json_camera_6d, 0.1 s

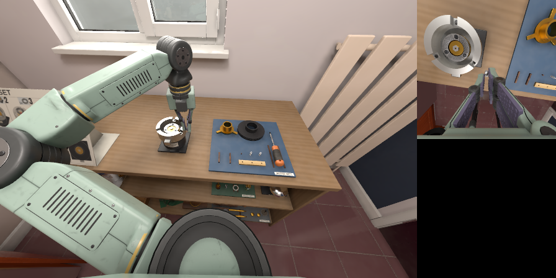R -85 -51 534, 0 67 74, 100 -7 6, 7. Base. Camera 520, 0 -67 -74
{"arm": {"position": [-0.085, -0.051, 0.534], "rotation": [-0.091, -0.741, 0.665, 0.996, -0.070, 0.058], "gripper": 0.007}, "base": [0.000, 0.000, 0.000]}

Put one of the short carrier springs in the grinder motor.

{"arm": {"position": [-0.146, -0.063, 0.534], "rotation": [-0.092, -0.743, 0.663, 0.996, -0.066, 0.064], "gripper": 0.000}, "base": [0.000, 0.000, 0.000]}
